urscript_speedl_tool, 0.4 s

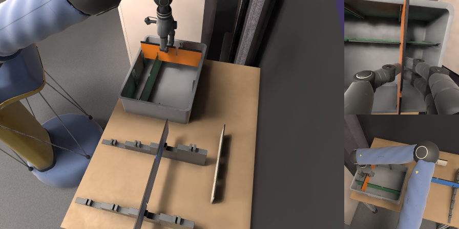R -38 768 879, 1 100 8, 24 -8 97, 0, tips 0 -11 176, 15 10 178, -15 10 177. Base. Camera 928, -1 83 55, 100 2 0

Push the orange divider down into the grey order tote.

speedl(in_tool([0.002, -0.006, 0.082, 0.00, 0.00, 0.00]), a=5)
rq_move(255)
set_thumb([0.000, 0.000, 0.000])
set_index([0.000, 0.000, 0.000])
set_middle([0.000, 0.000, 0.000])
set_base([0.000, 0.000, 0.000])
